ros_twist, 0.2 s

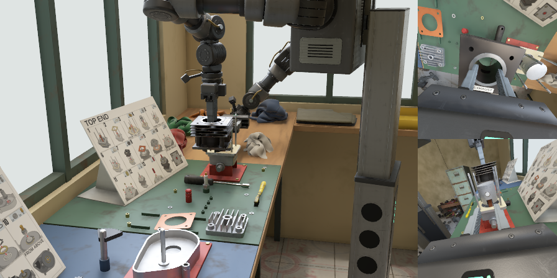R 454 -148 945, -21 98 0, 98 21 0, 30. L 393 152 1055, 0 0 -100, 21 -98 0, 40. Base. Camera -261 1545 1435, 41 -87 -28, -90 -43 -1

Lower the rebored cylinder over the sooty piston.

right_twist: {linear: {x: 0.000, y: 0.000, z: 0.000}, angular: {x: 0.00, y: 0.00, z: 0.00}}
right_gripper: {position: 0.030}
left_twist: {linear: {x: 0.006, y: -0.026, z: 0.072}, angular: {x: 0.00, y: 0.00, z: 0.00}}
left_gripper: {position: 0.055}
cmd_vel: {linear: {x: 0.000, y: 0.000}, angular: {z: 0.00}}
